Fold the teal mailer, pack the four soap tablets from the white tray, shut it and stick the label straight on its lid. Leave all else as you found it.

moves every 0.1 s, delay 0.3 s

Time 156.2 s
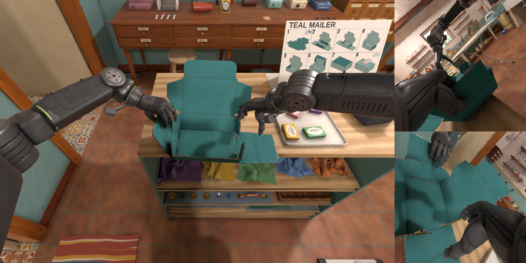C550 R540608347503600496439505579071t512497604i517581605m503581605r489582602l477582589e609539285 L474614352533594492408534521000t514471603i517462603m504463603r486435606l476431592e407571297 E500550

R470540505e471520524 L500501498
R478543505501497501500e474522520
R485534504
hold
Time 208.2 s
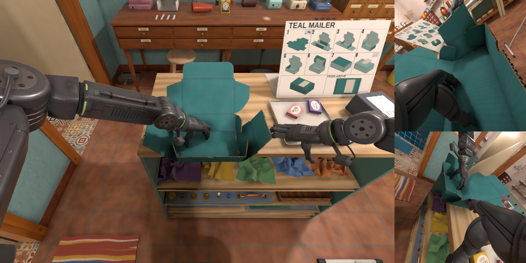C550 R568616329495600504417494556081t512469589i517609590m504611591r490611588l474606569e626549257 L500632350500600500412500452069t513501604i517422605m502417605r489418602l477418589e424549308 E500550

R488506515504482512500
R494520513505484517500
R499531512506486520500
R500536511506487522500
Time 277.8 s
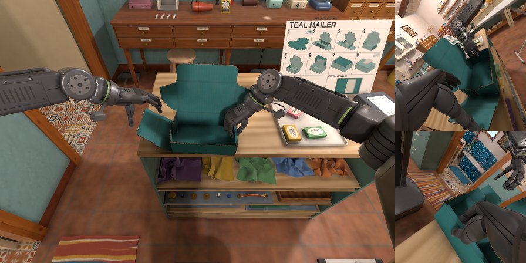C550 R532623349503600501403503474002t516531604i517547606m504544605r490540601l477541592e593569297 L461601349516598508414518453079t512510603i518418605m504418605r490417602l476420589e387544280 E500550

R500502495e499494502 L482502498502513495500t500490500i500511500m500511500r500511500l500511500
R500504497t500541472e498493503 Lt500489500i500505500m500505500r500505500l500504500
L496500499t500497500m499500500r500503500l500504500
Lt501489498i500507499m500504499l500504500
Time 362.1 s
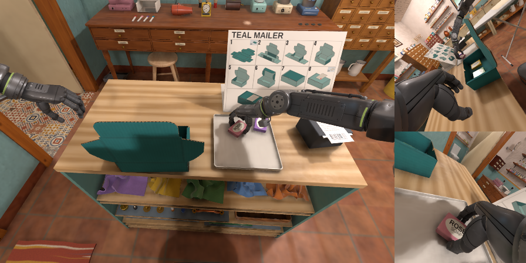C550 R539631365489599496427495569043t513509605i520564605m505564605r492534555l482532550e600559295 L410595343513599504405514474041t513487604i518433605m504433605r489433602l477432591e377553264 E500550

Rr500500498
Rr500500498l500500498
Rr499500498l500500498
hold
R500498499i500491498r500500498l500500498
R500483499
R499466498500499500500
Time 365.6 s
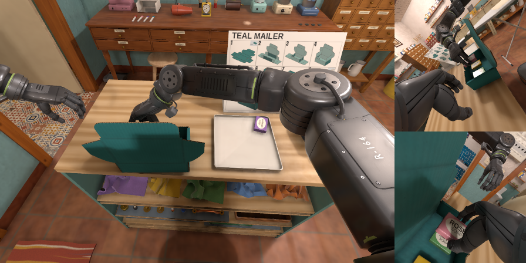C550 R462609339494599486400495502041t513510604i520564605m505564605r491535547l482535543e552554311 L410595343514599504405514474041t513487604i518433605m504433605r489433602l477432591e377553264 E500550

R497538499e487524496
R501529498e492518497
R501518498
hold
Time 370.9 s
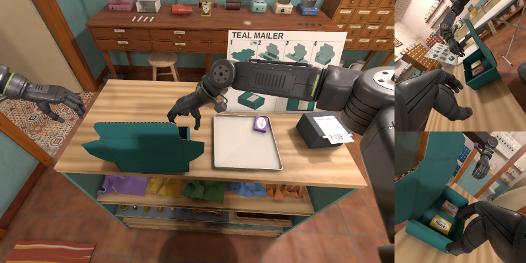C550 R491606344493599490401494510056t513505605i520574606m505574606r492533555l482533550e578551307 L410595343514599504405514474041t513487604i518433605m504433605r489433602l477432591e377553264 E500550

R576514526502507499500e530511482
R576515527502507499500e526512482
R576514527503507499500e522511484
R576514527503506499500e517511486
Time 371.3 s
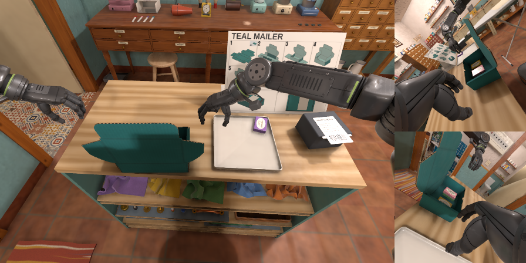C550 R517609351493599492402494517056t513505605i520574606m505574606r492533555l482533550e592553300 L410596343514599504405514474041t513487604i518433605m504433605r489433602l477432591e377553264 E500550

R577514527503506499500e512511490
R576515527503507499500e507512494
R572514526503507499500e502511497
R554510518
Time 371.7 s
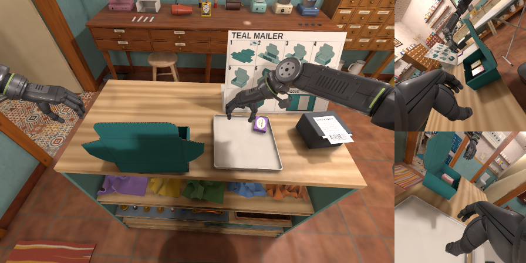C550 R539613360493600495403494524056t513505605i520574606m505574606r492533555l482533550e599556295 L410595343513599504405514474041t513487604i518433605m504433605r489433602l477432591e377553264 E500550

R532506510
hold
hold
hold
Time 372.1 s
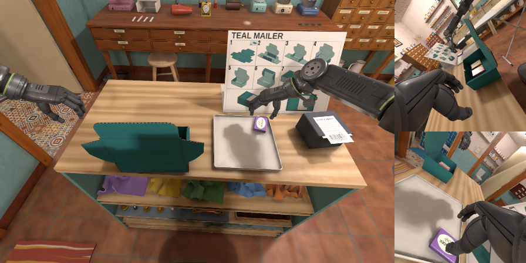C550 R560617367493600498405494530056t513505605i520574606m505574606r492533555l482533550e601559293 L410595343513599504405514474041t513487604i518433605m504433605r489433602l477432591e376553264 E500550

hold
R500512500499500500500
R499525500498500500500
R498534500
R498535499
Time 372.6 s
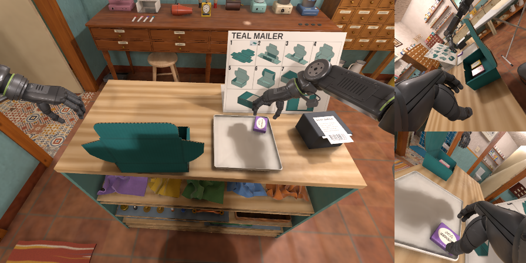C550 R562618368494600498405494530056t513505605i520574606m505574606r492533555l482533550e601560293 L410595343513599504405514474041t513487604i518433605m504433605r489433602l477432591e377553264 E500550

R498528499
R498519499
R498512499499500500500
R499508499499500501500
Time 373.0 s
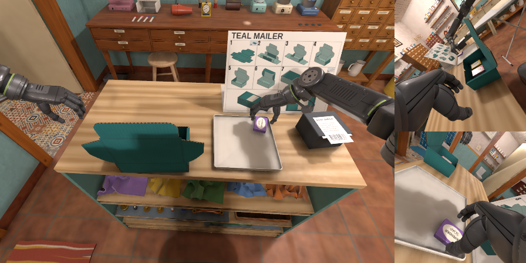C550 R561626368493600496405495530056t513505605i520574606m505574606r492533555l482533550e598565295 L410595343513599504405514474041t513487604i518433605m504433605r489433602l477432591e377553264 E500550

hold
Rt499499500
hold
hold
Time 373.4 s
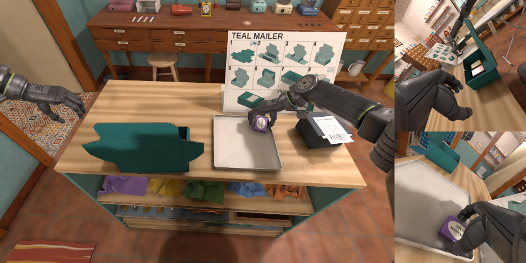C550 R561631368493600496405495530056t513505605i520574606m505574606r492533555l482533550e596568295 L410595343513599504405514474041t513487604i518433605m504433605r489433602l477432591e377553264 E500550

Rt499502500i500498500m500497500
Rt500504500i500496500m500495500
Rm500495500
Rt500504500i500496500m500495500
Rt499505500i500495500m500495500
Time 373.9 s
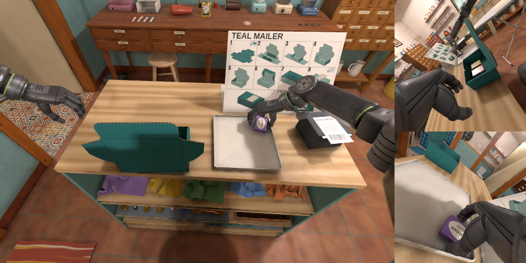C550 R560632368493600495405494530056t513505605i520573606m505573606r492533555l482533550e596568296 L410595343513599504405514474041t513487604i518433605m504433605r489433602l477432591e377553264 E500550

Rm500495500
Rt500505500i500495500m500494500
Rt500501500i500495500m500497500
Rt499500500i500494500m500500499
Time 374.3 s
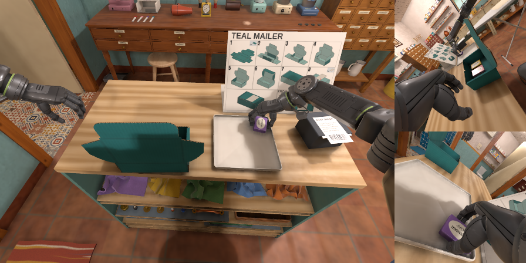C550 R561632369493600495405495530047t513507605i520568606m505567606r492533555l482533550e596568296 L410595343513599504405514474041t513487604i518433605m504433605r489433602l477432591e377553264 E500550

Rt500504500i499498500m500497499
Rt500512499i499496499m500494498r500501499l500500499
Rt501520498i499493498m500491498r500500497l501500498
Rt501521497i499492498m500491498
Rt501521497i499491498m500490498r500500498l501500498
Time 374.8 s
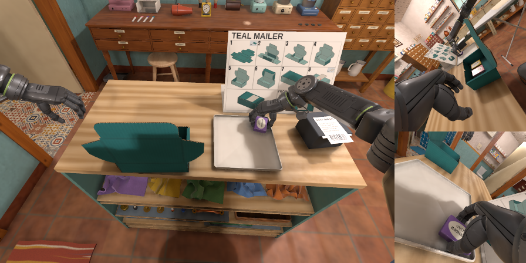C550 R560632368493600495405495530043t513507605i520563606m505563605r492533555l482533550e596568296 L410595343513599504405514474041t513487604i518433605m504433605r489433602l477432591e377553264 E500550

Rr500500498l500500498
R500497499499500500500r500500498l500500498
R501483499498500501500r500500498l500500498
R500466499496499501500
R488454495496497501500m499490497r500500498l500501498e503476503
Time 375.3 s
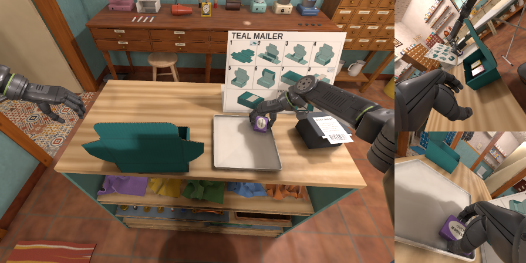C550 R561632368493600495405495530041t513509604i520562605m506562605r492534552l483533547e596568296 L410595343513599504405514474041t513487604i518433605m504433605r489433602l477432591e377553264 E500550

R474450489497495501500e505472502
R462450484498493501500
R456453481498492501500r500501499l500501499
R446464472498492501500
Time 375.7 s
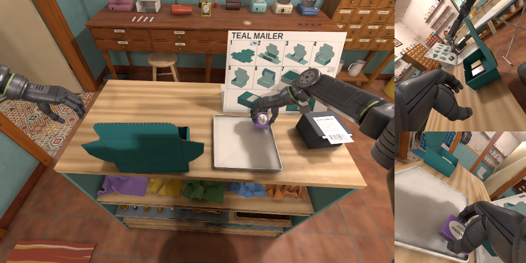C550 R560625368492599493405495530041t512509604i520562605m505562606r492533550l482533545e596565296 L410595343513599504405514474041t513487604i518433605m504433605r489433602l477432591e376553264 E500550

R436476463498493501500
R427486455498494501500e499489501
R423491452499494501500r500501499e493488506
R422493450499494501500
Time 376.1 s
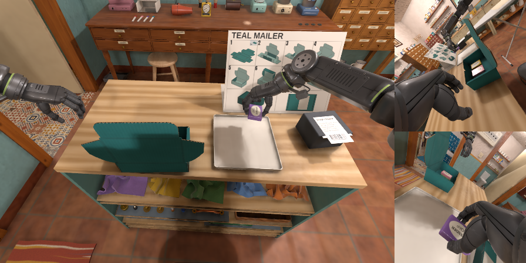C550 R550612364492599490403495524041t512509604i520562605m505562606r492534548l482534543e598557296 L410595343513599504405514474041t513487604i518433605m504433605r489433602l477432591e377553264 E500550

R422495451499494501500
R426497461499494501500
R429500473499494501500
R433503482499494501500e455502523
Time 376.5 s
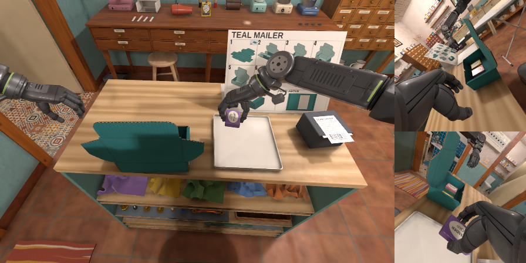C550 R525606350493599488401495516041t512509604i520562605m505562606r492535547l482535543e597552297 L410594343513599504405514474041t513487604i518433605m504433605r489433602l477432591e377553264 E500550

R434505487499494501500e450502523
R435505489500494501500e447502521
R438505490501494501500
R455503492
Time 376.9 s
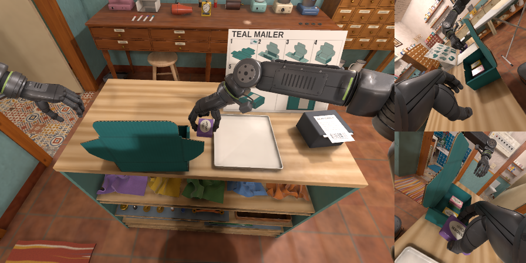C550 R503605341494599487401495510041t512509604i520562605m505562606r492535547l482535543e588551303 L410594343513599504405514474041t513487604i518433605m504433605r489433602l477432591e377552264 E500550

R474501495
R490500497500499501500
hold
R500499499
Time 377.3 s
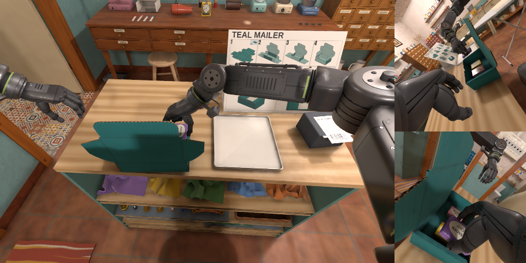C550 R484607338495599486400495504041t512509604i520562605m505562606r492535547l482535543e573552308 L410595343513599504405514474041t513487604i518433605m504433605r489433602l477432591e377553264 E500550

hold
hold
R495515499501500500500
R491531499
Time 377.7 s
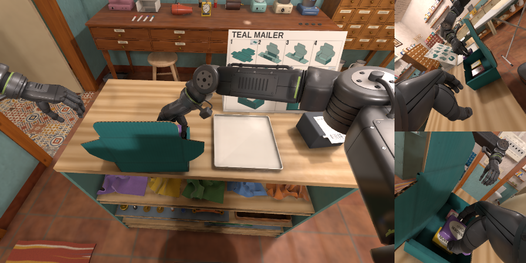C550 R482608337494599486400494503041t512509604i520562605m505562606r492535547l482535543e571552309 L410594343513599504405514474041t513487604i518433605m504433605r489433602l477432591e377553264 E500550

R490545499e482526502
R494548498e484527501
R498541498
R500530498
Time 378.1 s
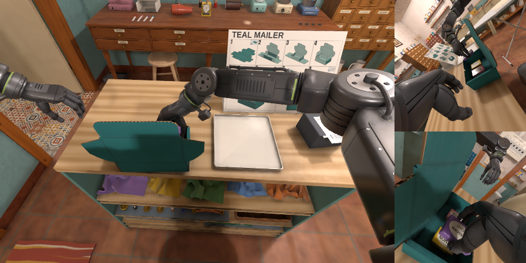C550 R480611338494599486400494503041t512509604i520562605m505562606r492535547l482535543e569554309 L410595343513599504405514474041t513487604i518433605m504433605r489433602l477432591e377553264 E500550

R501518498
R501509499
hold
hold
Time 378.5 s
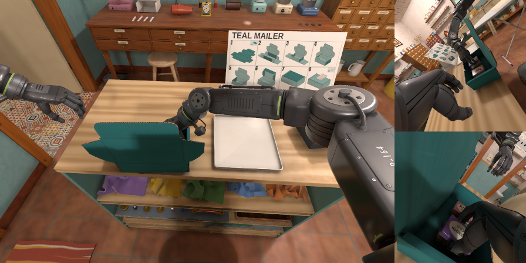C550 R479624337494599486400495503041t512509604i520562605m505562606r492535547l482535543e566562309 L410595343513599504405514474041t513487604i518433605m504433605r489433602l477432591e377553264 E500550

hold
hold
R501500499
hold
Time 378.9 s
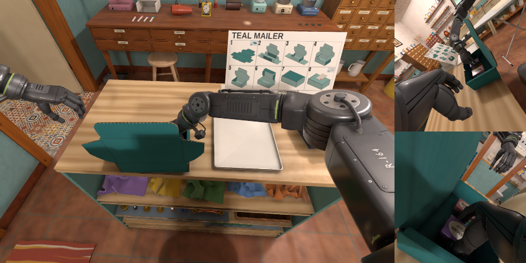C550 R479627338494599487400495503041t512509604i520562605m505562605r492535547l482535543e566564309 L410595343513599504405514474041t513487604i518433605m504433605r489433602l477432591e377553264 E500550

hold
Rt500510499i500496499m500495498
Rt500501500i500499500m500499500
Rt500499500i500501500m500501500
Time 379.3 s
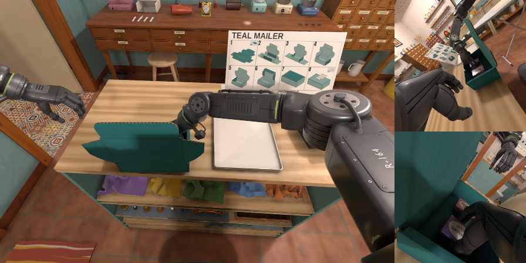C550 R479627338494599487400495503041t512509604i520562605m505562605r492535547l482535543e566564309 L410595343513599504405514474041t513487604i518433605m504433605r489433602l477432591e377553264 E500550

Rt500499500i500502500m500502500
Rt500499500i500502500m500502500
Rt500498500i500503500m500503500
Rt500495500i500508500m500509500r500499503l500500501
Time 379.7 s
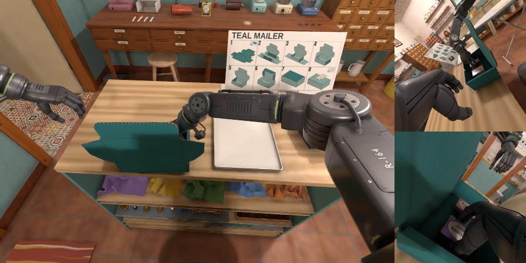C550 R479628338494599487400495503044t512507604i520564605m505563605r492535547l482535543e566564309 L410595343513599504405514474041t513487604i518433605m504433605r489433602l477432591e377553264 E500550

Rt500497500m500508500l500498504
Rt501500500r500499506l500499503
Rt500503500
Rl500500501
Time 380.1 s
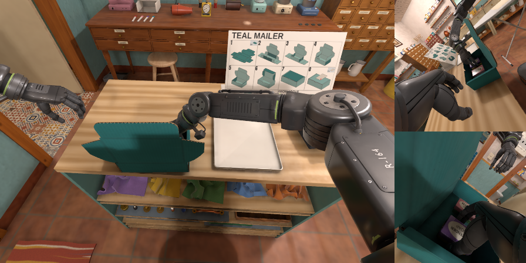C550 R479628338494599487400495503054t512503604i520570605m505570605r492534549l482535544e566564309 L410595343513599504405514474041t513487604i518433605m504433605r489433602l477432591e377553264 E500550

Rr500500502l500500501
Rl500500501
Rr500500502l500500501
Rl501499503
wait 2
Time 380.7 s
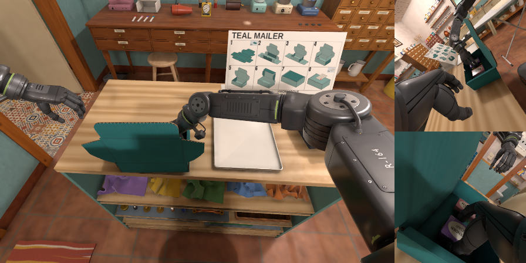C550 R479628338494599487400495503055t512506604i520573605m505573605r492534555l481534548e566564309 L410595343513599504405514474041t513487604i518433605m504433605r489433602l477432591e377553264 E500550

R501485499
R501470499
R501458500
R501455501e503475502
R501455502e501475502
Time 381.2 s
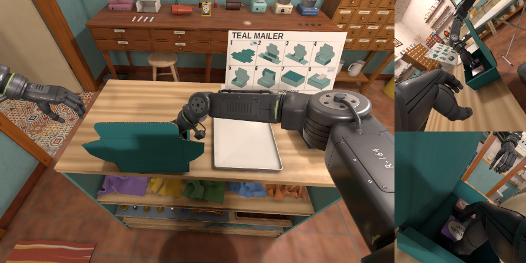C550 R479627338494599487400495503055t512506604i520573605m505573605r492534556l482533550e566564309 L410595343513599504405514474041t513487604i518433605m504433605r489433602l477432591e377553264 E500550

R501458502
R501470501
R501482500
hold
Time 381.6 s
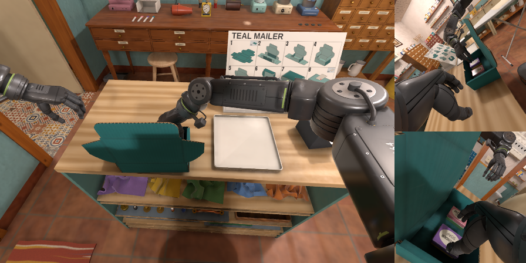C550 R478616338494599487400494503055t512506604i520573605m505573605r492534556l482533550e567557309 L410595343513599504405514474041t513487604i518433605m504433605r489433602l477432591e377553264 E500550

hold
hold
R501499499
hold
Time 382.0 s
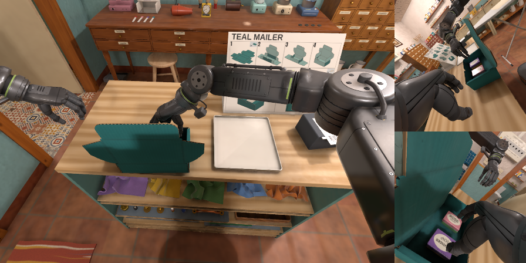C550 R479608339494599487400495503055t512506604i520573605m505573605r492534556l482533550e568553309 L410596343514599504405514474041t513487604i518433605m504433605r489433602l477432591e377553264 E500550

Lt500503500i500497500m500499500r500501500
Lt500510501i501490501m500493501r500513495l501506500
Lt500517500i502484500m501485501r501528481l503523494
Lt500519499i502485499m501481500r502529465l505535476
Lt500513498i501489498m501485499r503518464l504526465
Li501493499l502511470
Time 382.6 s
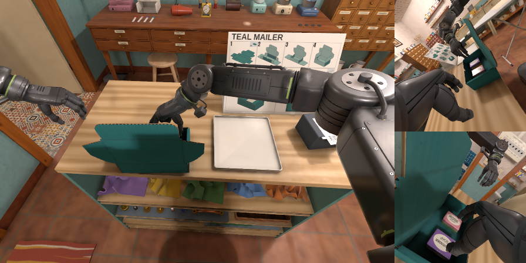C550 R479608339494599487400495503055t512506604i520573605m505573605r492534556l482533550e568553309 L410596343513599504405514474048t512491605i518429606m504431606r489437601l477433591e377553264 E500550

Ll500500484
Li500499500r500500495l501500495
R504496499500501500500t500503500i500497500m500497500 L503497498500498500500t500493501i500502501m500502500r500499496l501500496
R522481501502509500500t500505500i500495500m500495500 L510489493499491502500t500488501i500507501m500508500
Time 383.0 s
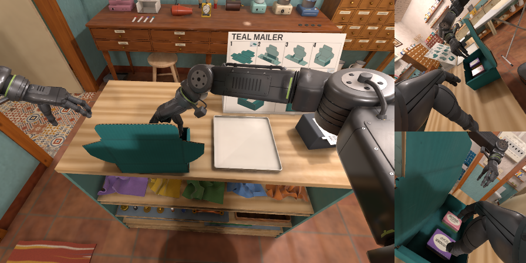C550 R479608339494599487400495503055t512506604i520573605m505573605r492534556l482533550e568553309 L410596343513599504405514474080t512510603i520411604m505411605r492467560l482468555e377553264 E500550

R542463503504518500500t500505500i500495500m500495500 L519480488498481504500t500485501i500512501m500512500
R560447504506525500500t500505500i500495500m500495500e562453477 L527472483498474505500t500488500i500511500m500512500
R565441501506529501500t500504500i500495500m500495500e563446469 L531468480498470505500t500488500i500510500m500512500
R555450494505532500500t500504500 L529472480499471503500t500493500i500510500m500512500
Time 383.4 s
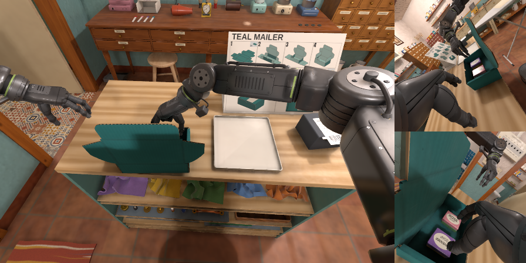C550 R480607339494599487400495504049t513508604i520570605m505570605r492534556l482533550e569552309 L411596342513599504405514472076t513503604i520415605m505414605r492466556l482468550e377553263 E500550

R539463485504535499500i500499500 L524478481500474501500t500493500i500511500m500510500
R525474479503537498500t501509499i500496500m500496499r500500498l500501499 L520484483500476500500t500492499i500500499m500501499
R519479475503538497500t500501500i500499500m500499500r499500500l500501500 L518486483500478499500t500499500i500501500m500502500
R517481473503539497500 L518486483500478499500t500499500i500504500m500503500
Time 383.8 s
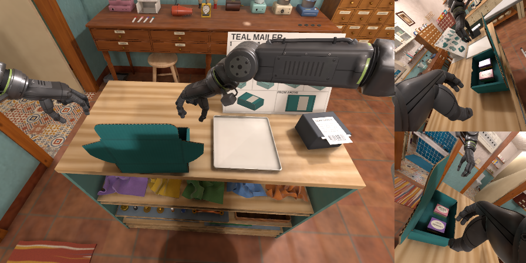C550 R497591340492600496405493532038t513513605i520564605m505564605r492534556l482533550e587537301 L418588338506600504416507446046t513489605i520430606m505430605r492466556l482468550e373550254 E500550

R515483472503539498500r500500501l500500501 L518488481500478500500t501490498i499510499m500508499r500500498l500499499
R507489470502536498500i500501500 L519493477499476500500t500501500i500502500m500502500r500501500l500499500
R497497469501533499500 L519500472498474501500t500503500r500500501
R489503467499530498500 L519505467497473501500r500500501l500500501
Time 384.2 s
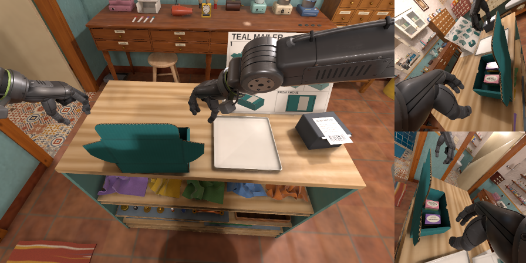C550 R504584334494600502424494565033t513517604i520562605m505562605r491534555l482533550e593521293 L424583333505600505432507427037t512484604i520434606m505435605r492466556l482468550e372550248 E500550

R485507467498528498500e460485513 L517507467498474501500
R488506474498520499500e466487509 L513505475498480500500
R493503484499512499500e478491505 L508502485499488500500
L504500493
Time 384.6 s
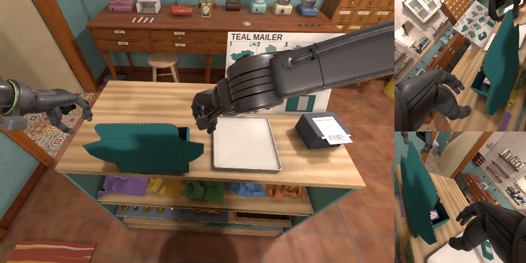C550 R504582324498600505456495590035t513515605i520563605m505563605r492534556l482533550e588515292 L429583324502600504457505410034t513484604i520437606m505437605r492466556l482467550e371550244 E500550

R501500497500502500500
hold
hold
hold
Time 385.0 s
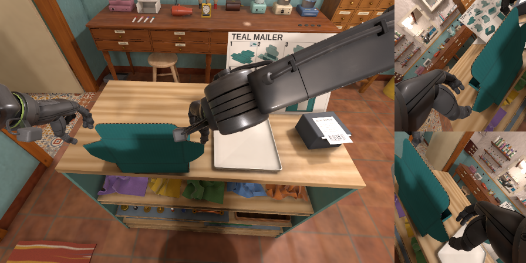C550 R502584319499600504468496595035t513515605i520563605m505563605r492534556l482533550e581511294 L432584319501600504469504405035t513484604i520437606m505437605r492466556l482467550e371550242 E500550

hold
hold
L502500499
L503500499
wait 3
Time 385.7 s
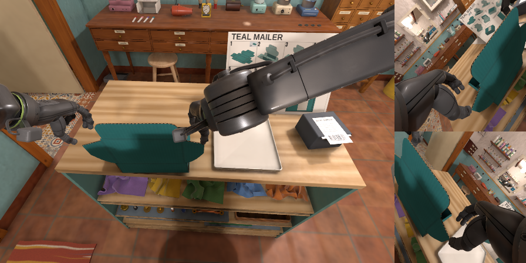C550 R502584319499600504469496595035t513515605i520563605m505563605r492534556l482533550e580511294 L432584319501600503469504405035t513484604i520437606m505437605r492466556l482467550e371550242 E500550

R501513499 L502512497
R500526499 L501525497
R500538499 L501537497
R500540499 L501541497
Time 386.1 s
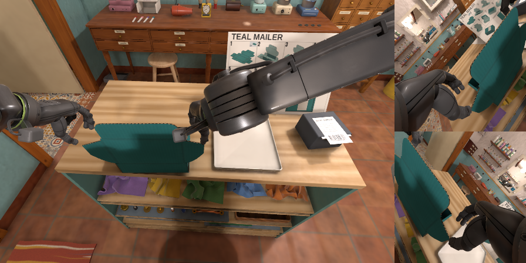C550 R502584319499600504469496595035t513515605i520563605m505563605r492534556l482533550e580511294 L432584319501600503469504405035t513484604i520437606m505437605r492466556l482467550e371550243 E500550

R501531499e492518513 L501531498
hold
L501507498
R501502498
